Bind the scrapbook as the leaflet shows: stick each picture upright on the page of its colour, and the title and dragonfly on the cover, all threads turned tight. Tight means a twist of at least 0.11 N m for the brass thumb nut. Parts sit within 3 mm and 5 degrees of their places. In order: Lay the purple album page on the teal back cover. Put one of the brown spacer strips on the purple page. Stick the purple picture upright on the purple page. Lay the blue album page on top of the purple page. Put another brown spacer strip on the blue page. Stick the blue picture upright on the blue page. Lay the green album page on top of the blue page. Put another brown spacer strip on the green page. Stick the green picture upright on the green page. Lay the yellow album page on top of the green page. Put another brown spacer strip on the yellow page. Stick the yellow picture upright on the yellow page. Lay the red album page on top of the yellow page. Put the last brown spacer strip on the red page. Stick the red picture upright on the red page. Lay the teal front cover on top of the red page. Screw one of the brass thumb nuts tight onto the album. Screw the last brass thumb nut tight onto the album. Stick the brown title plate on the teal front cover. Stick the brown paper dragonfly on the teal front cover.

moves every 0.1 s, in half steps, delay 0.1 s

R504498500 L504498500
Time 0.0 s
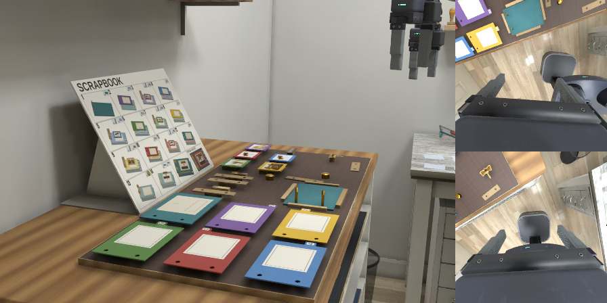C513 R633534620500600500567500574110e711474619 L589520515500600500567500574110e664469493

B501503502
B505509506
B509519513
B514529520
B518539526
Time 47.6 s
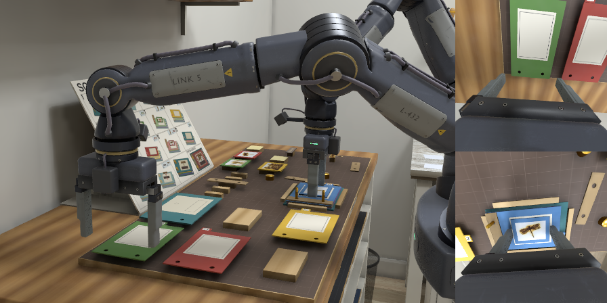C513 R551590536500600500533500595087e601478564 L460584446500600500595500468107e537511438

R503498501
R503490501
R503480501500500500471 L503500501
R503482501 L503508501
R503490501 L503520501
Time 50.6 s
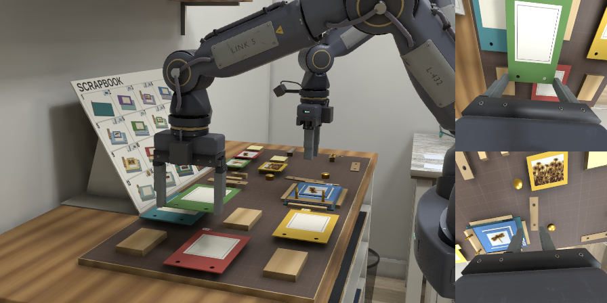C513 R551577569500600499543500590034e616475578 L490578472500600500594500467094e556486440

R503512545502506499500 L591498576
R501510521 L593498577
L590498574
R502498499501500502500 L590498574
L591498576
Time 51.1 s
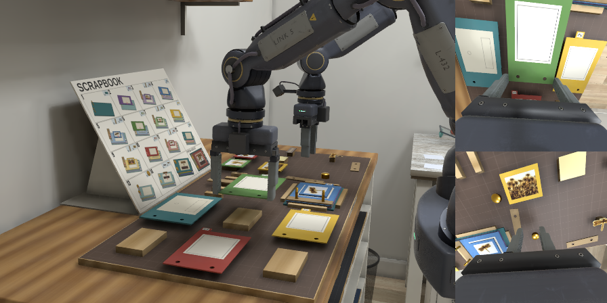C513 R551579577500600500546500589034e616475579 L513578491500600500594500467094e564480445

L591498576
L590500574
L590500574
L589502572
L568510554
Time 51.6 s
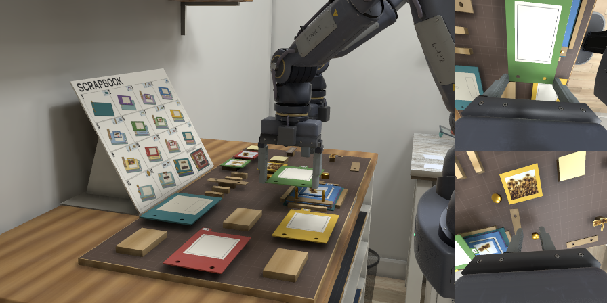C513 R552579577500600500546500589034e616475579 L537578511500600500594500467094e567477454

L539518531
L517516513
L508506504
hold
L502498499
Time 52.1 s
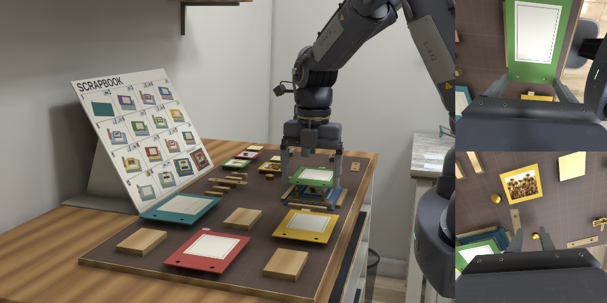C513 R552579577500600500546500589034e616475579 L544581517500600500594500467094e567477458

hold
hold
L499500498
R501498497 L499500496
hold
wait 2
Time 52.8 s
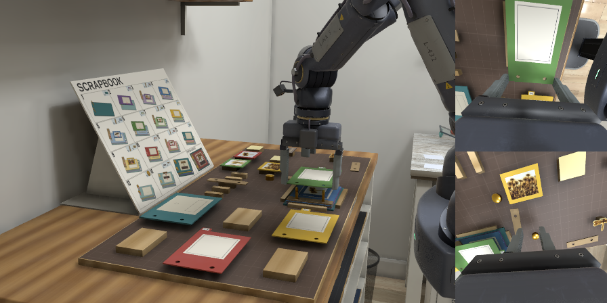C513 R552579577500600500546500589034e616475579 L544582517500600500594500467094e567477458

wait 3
L504502499
L504506501
L503510501
L502510499
L501510497
L501508497
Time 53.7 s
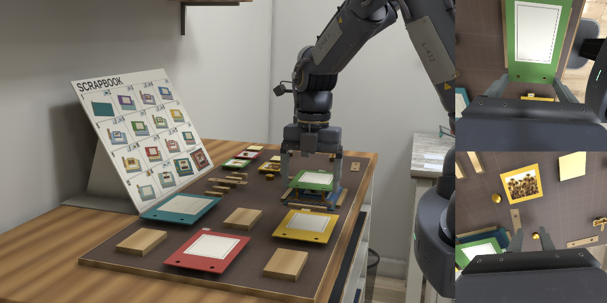C513 R552579577500600500546500589034e616475579 L544584517500600500594500467094e566478459

L502506499
hold
hold
hold
L502512499
L502524499
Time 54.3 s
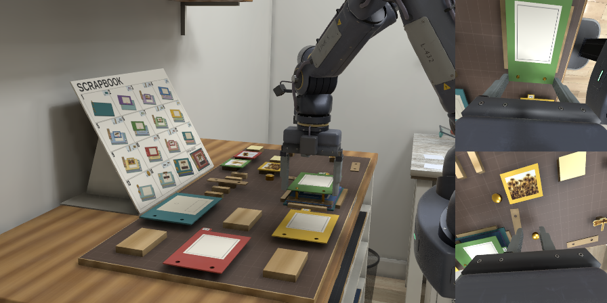C513 R552579577500600500546500589034e616475579 L544585517500600500594500467094e565478459

L502524499
L502516499500500500510
L502508499500500500509
hold
L502502499
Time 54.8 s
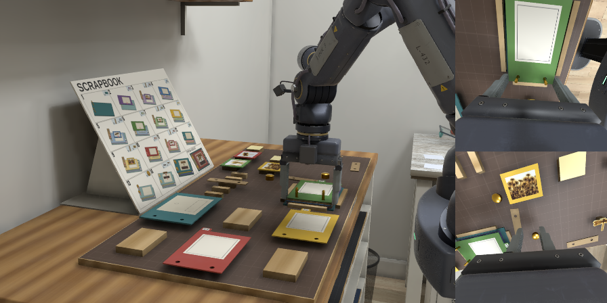C513 R552579577500600500546500589034e616475579 L544590517500600500594500467094e563479461

hold
hold
hold
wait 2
R498502488 L501480497
R493508475 L500462494500500500505
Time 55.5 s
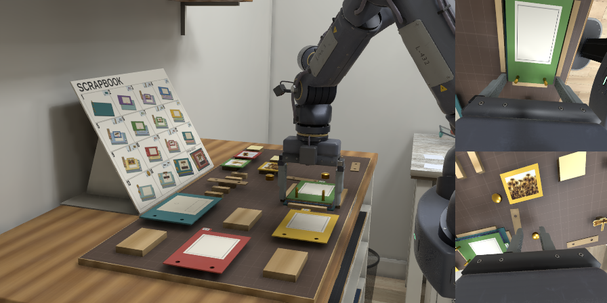C513 R551579577500600500546500589034e615475579 L544590517500600500594499467103e563479461

R487518458 L493448469
R484526450 L489446438
R489528462 L484462412
R495526480 L481482399
R501516496 L477496394
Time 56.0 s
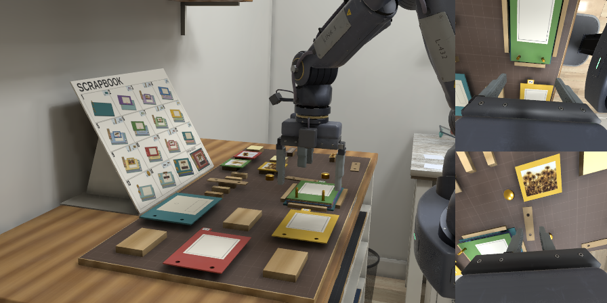C513 R548585568500600500546500589034e608477576 L541579504500600500594500467103e573474446

L478498395
L478498391
L479500393
L480504397
L481510409
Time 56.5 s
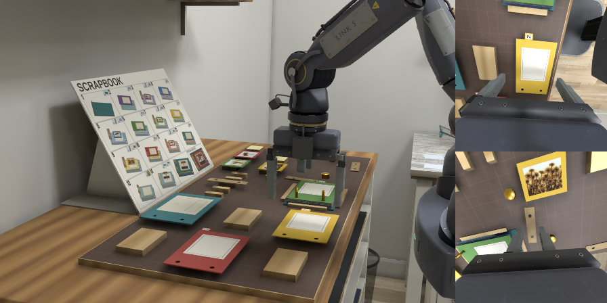C513 R548586567500600500546500589034e608477576 L535579476501600500594500467108e582473434

L489522438
L496530472
L500522494
L502508499
hold
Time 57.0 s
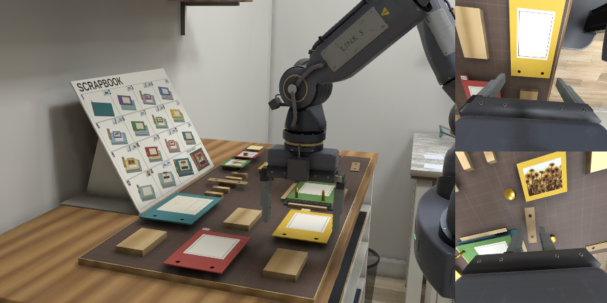C513 R548586567500600500546500589034e608477576 L532584465501600500594499467108e581473433

hold
hold
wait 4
R502510499
R502520499
R502526499
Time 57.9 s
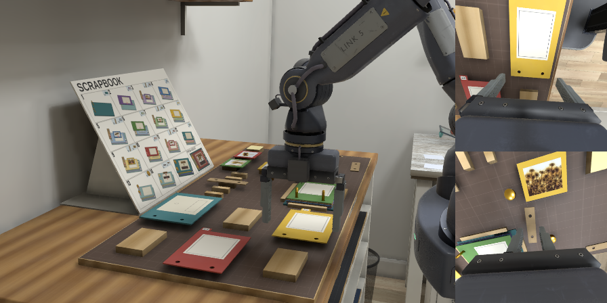C513 R548588567500600500546500589034e607478576 L533584465500600500594500467108e581473433

R503522501
R503518501
R502510499500500500481
R502506499
hold
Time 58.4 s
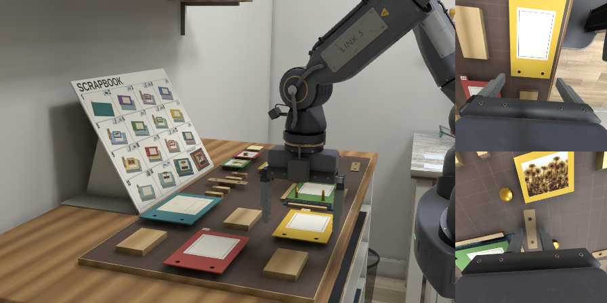C513 R548593567500600500546500589033e604480576 L533584465500600500594500467108e581473433

hold
hold
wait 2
R502482499500500500490
R501464497
R502442487
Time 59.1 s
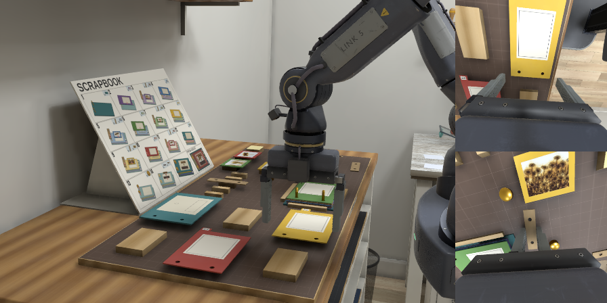C513 R548591567500600500546500589021e606478576 L533584465501600500594499467108e581473433

R499434468500498500500
R497442437500494500500
R495466413500492500500
R494486398500490500500
R492494395500490500500
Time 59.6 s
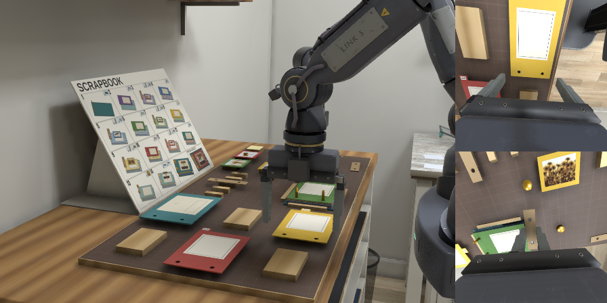C513 R547579553500600500543500590021e608475570 L533584465500600500594499467108e581473433

R495498396500492500500
R493500396498492501500
R493500396498492501500
R496502404498492501500
R499510430500494500500
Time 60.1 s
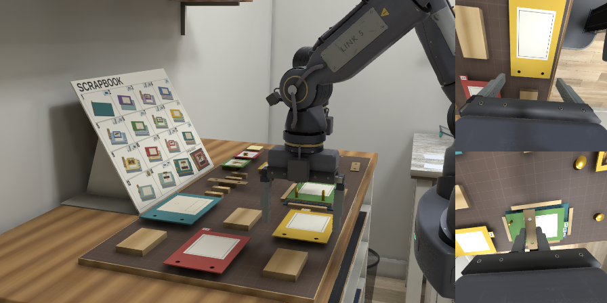C513 R545578526500600500536500593021e601477558 L533584465500600500594499467108e581473433

R500516458500496500500
R500514483
hold
hold
hold
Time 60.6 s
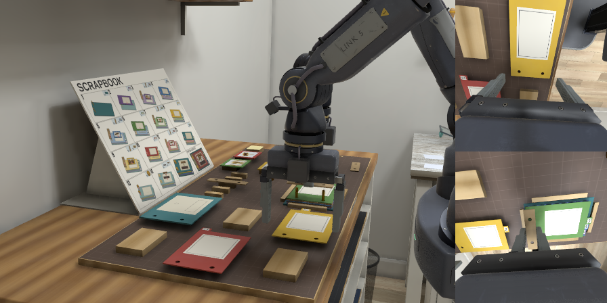C513 R544581518500600500533500594021e598478554 L533584465501600500594500467108e581473433

hold
hold
R503498503
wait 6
R503502501
R503506501500498500500
R503510501
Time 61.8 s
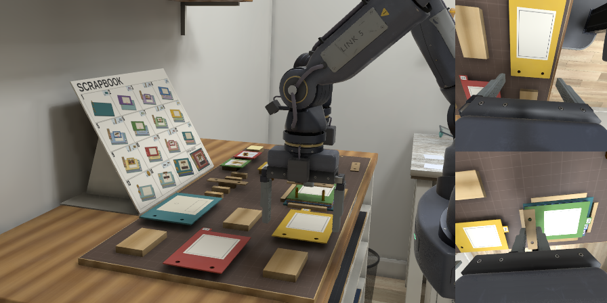C513 R544581519500600500533500594021e598479554 L533584465501600500594500467108e581473433

R503510501
R503510501
R503510501
hold
hold
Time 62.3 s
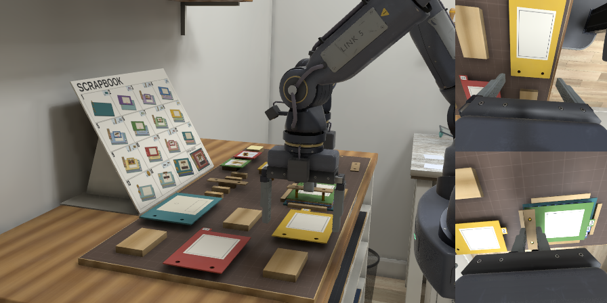C513 R544584519501600500532500595021e597479554 L533584465501600500594500467108e581473433

hold
R503510501
R503522501
R503524501
R500514500499500503510
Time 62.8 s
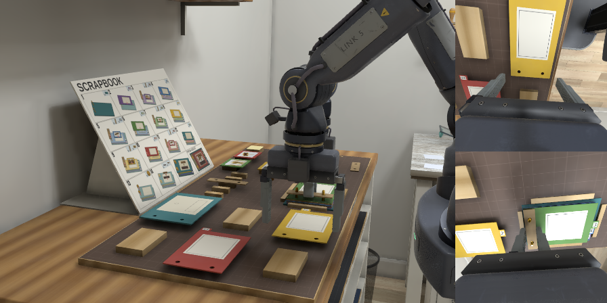C513 R544588519501600500532500595021e595481553 L533584465501600500594499467108e581473433

R502506499499500503509
R503502501
hold
hold
hold
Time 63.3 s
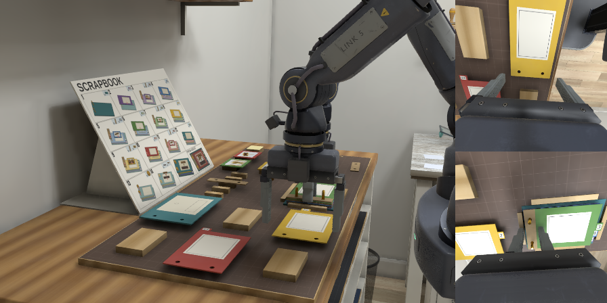C513 R544589519500600500532500595030e595481553 L533584465501600500594500467108e581473433

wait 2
R501480502
R499458509500500500540
R485446535500500500540
R468450566500500500540
R456468592500500500540
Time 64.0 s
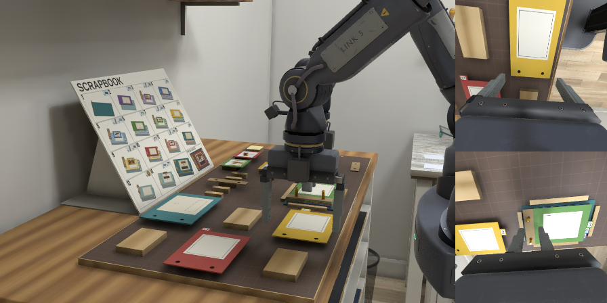C513 R542581523500600500532500595030e598479558 L533584465500600500594500467108e581473433

R451486602500500500540e490514550
R450498605500500500540e483520548
R450500605500500500534e481522543
R451498602e480524539
R452498604
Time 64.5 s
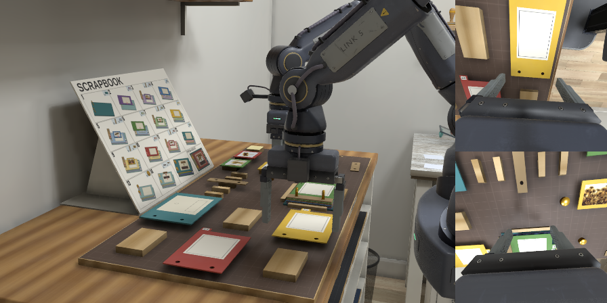C513 R529578549500600499532501595092e595483570 L533584465500600500594500467108e581473433

R450500605
R448500605
R449498603
R451498600
R453502600
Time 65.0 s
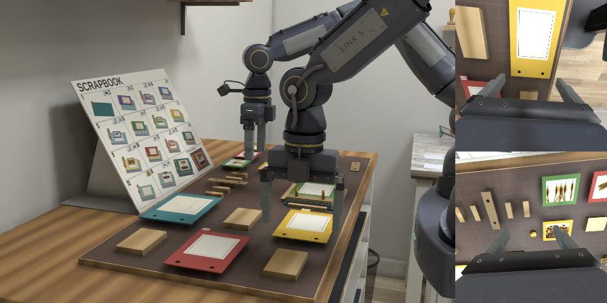C513 R517578573500600499532501595093e590490577 L533584465500600500594500467108e581473433

R455506594
R469518568
R484528538
R496520512
hold
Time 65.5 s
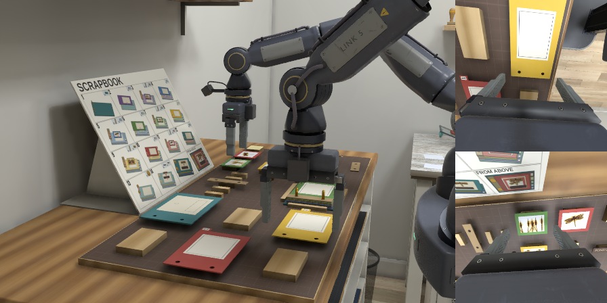C513 R507583593500600499532501595093e582503583 L533584465500600500594500467108e581473433

hold
hold
hold
R501498497
hold
hold
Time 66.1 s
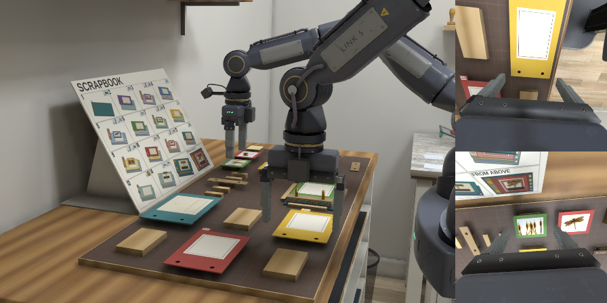C513 R507583593500600500532500595093e582502583 L533584465500600500594499467108e581473433

hold
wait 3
R502508499500502500500
R502520499
R504526499
R502524499
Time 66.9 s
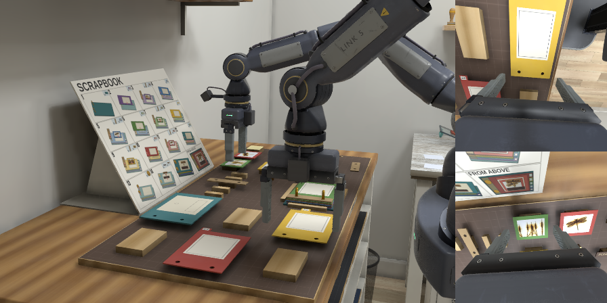C513 R507586593500600500533500594093e581503583 L533584465501600500594499467108e581473433

R502516499
R503510501500500500479
R503504501
R502502499
R502500499
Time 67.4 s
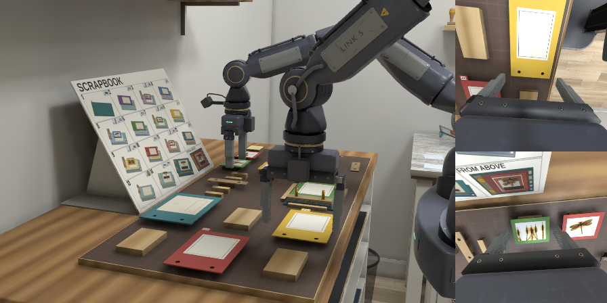C513 R507589593500600500533500594080e580505584 L533584465500600500594500467108e581473433

hold
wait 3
R504478499500500500490
R508458493
R527444467
R548450438
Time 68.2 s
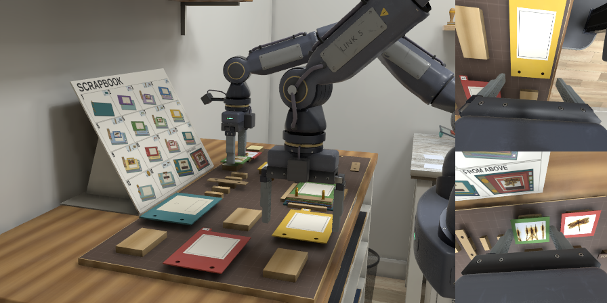C513 R508584592500600500533500594077e583500582 L533584465501600500594499467108e581473433

R564466418
R572484409
R574496408
R574498408
R575498406
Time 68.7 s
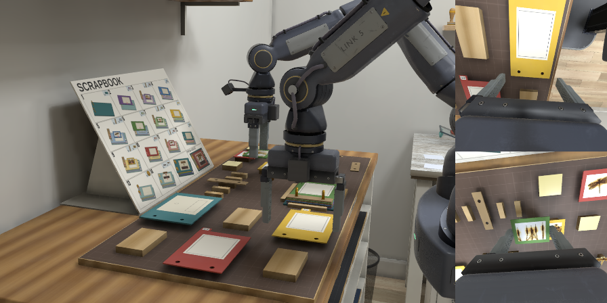C513 R524578570500600500533500594077e596484576 L533584465501600500594499467108e581473433

R574498408
R575498406
R573500406500498500500
R570504411
R565510420
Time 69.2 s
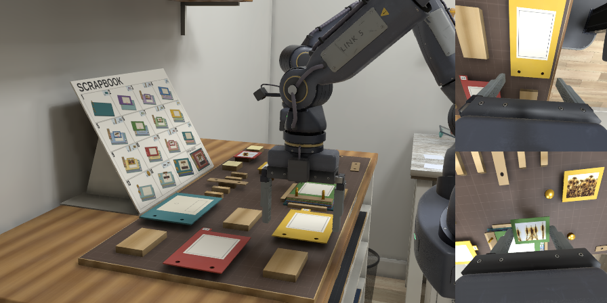C513 R543578546500600500532500595077e605476568 L533584465501600500594499467108e581473433

R544522444
R522532473
R508524493
hold
R503500501
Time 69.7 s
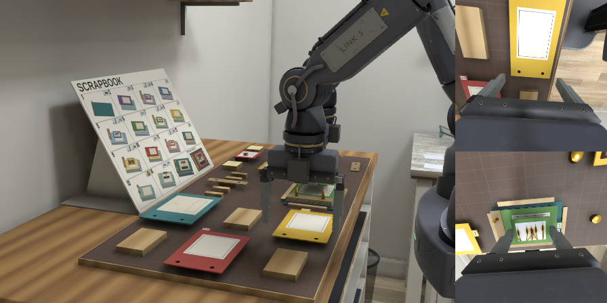C513 R550584536500600500532500595077e605476564 L533584465501600500594499467108e581473433

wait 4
R501500502
hold
hold
R503498501
hold
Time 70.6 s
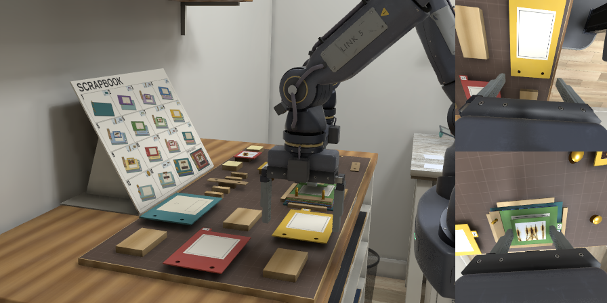C513 R550584537500600500532500595077e604476565 L533584465501600500594500467108e581473433

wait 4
R504508501500502500500
R506516500
R504520501
R502518499
R502512499
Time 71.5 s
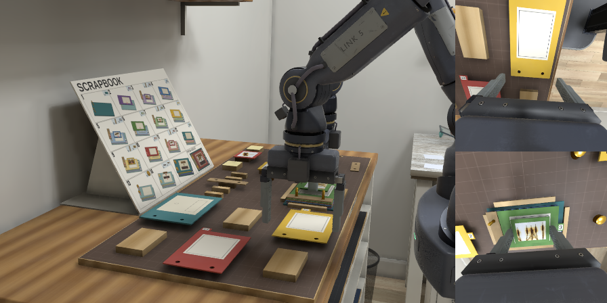C513 R551588537500600500533500594077e602477564 L533584465501600500594500467108e581473433

R503508501500500500510
R503502501500500500508
Re496504508
hold
hold
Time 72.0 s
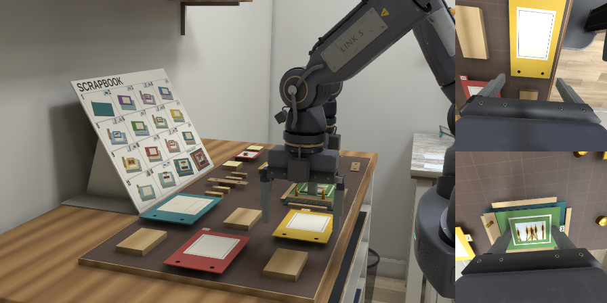C513 R551589537500600500533500594085e602478565 L533584465501600500594499467108e581473433

R502488499
R502480499500500500471 L502500499
R502482499 L501508502
R503490501 L501518502
R501498502 L501524502
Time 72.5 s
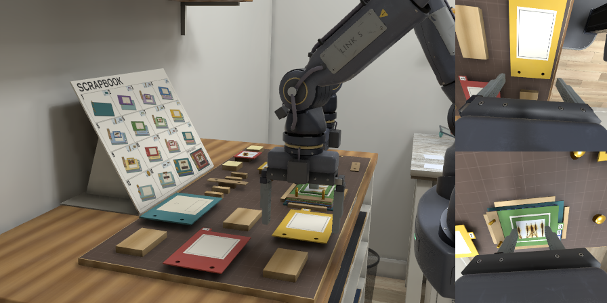C513 R551586537500600500533500594056e603477565 L532586465501600500594499467108e580474433

R503504501 L502522499
R502508499 L502518499
R502510499 L502510499501500502480
R502512499 L502506499
R503510501
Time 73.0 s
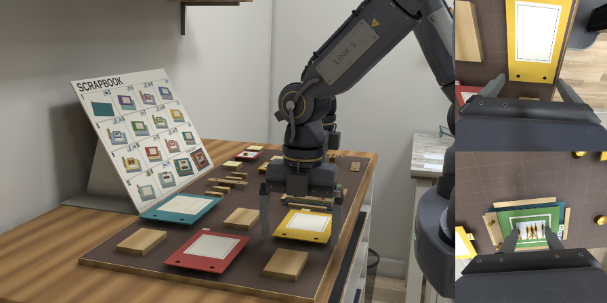C513 R551588536500600500533500594056e602477565 L532590465500600500594500467108e577475434

R503506501
hold
hold
hold
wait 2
R503486503 L503482501500500500490
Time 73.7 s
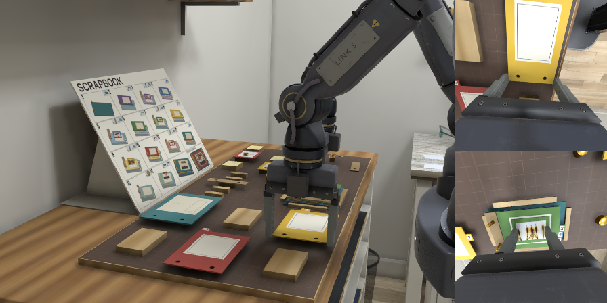C513 R551588536500600500533500594056e602477565 L532590465500600500594500467094e577475434

R507466508500504500478 L504464505
R519452529501522502500 L507446527
R534450554500540500500 L514442552
R545466579500552500500 L520456580
R552484594500558500500 L523478596
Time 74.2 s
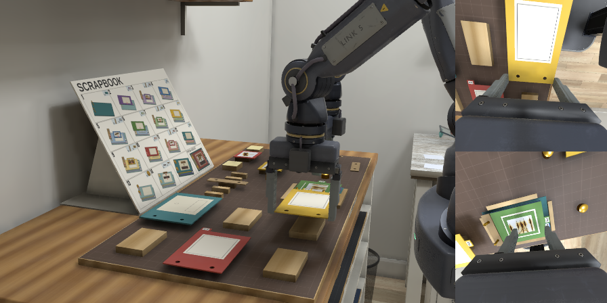C513 R556579546500600500555500584045e614472569 L535579475500600500594500467094e582473434

R556496599500562500500 L523494602
R556498599500564500500 L523498602
R556498599500564500500 L524498604
R557498601500566500500 L525498606
R556498597502564499500 L523500600500498500500
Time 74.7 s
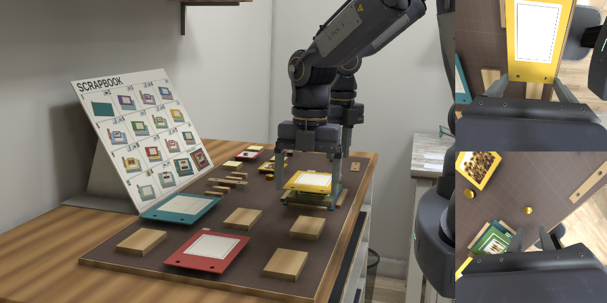C513 R570578572499600499592501540034e631470576 L540578502500600500594500467094e572474446

R556500599501564497500 L523504594
R556500599501564497500 L518512568
R556502597500564500500 L510518541
R551510584502556499500 L505514515
R540522564502544499500 L501506504
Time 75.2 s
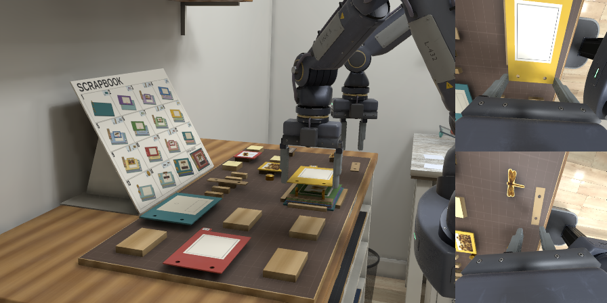C513 R584579597500600499599500485034e641470579 L544581517500600499595500468094e566477458

R522534539502526499500
R509540514
R502526499 L501498497
hold
hold
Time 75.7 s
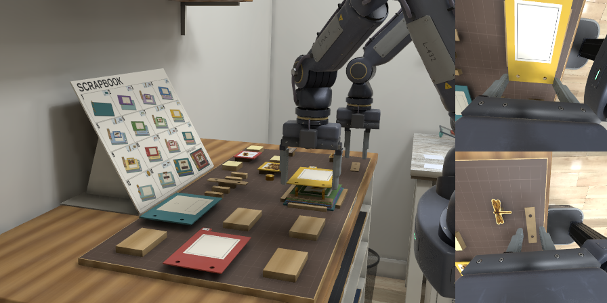C513 R587587602500600500596500474034e636471580 L544582517500600500595500468094e566477458

hold
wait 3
R499498496
hold
hold
hold
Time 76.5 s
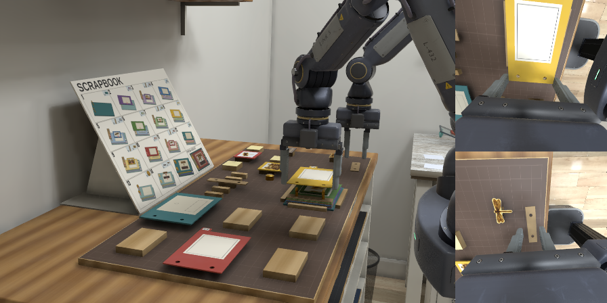C513 R587586602500600500597500474034e636471580 L544582517500600500595500468094e566477458

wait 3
L503502497
L503506497
L501510497
L501510497
L501510497
L501508497
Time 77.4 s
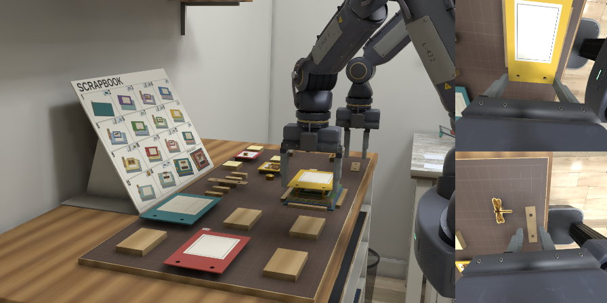C513 R587586602500600500597500474034e636471580 L544584517500600500595500468094e565478459

L501504497
hold
hold
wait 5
R504510499
R506520498500502500500 L501500497
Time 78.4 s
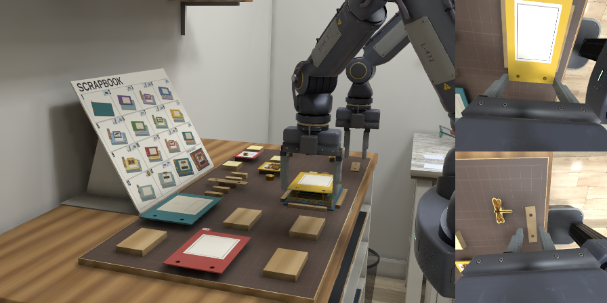C513 R587586602500600500597500474034e636471581 L544585517500600500595500468094e565478459

R506526498 L501510497
R502524499 L503518497
R502518499 L504518499
R502510499500500500481 L502512499502502499510
L502508499500502500509
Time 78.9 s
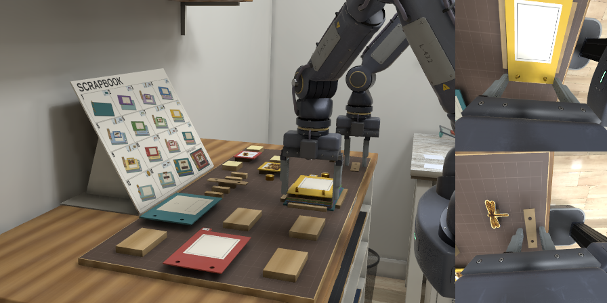C513 R587592602500600500596500473034e631472582 L544588517500600500595500468094e564479460

R501502497 L501504497500500500500
hold
hold
L500500500
hold
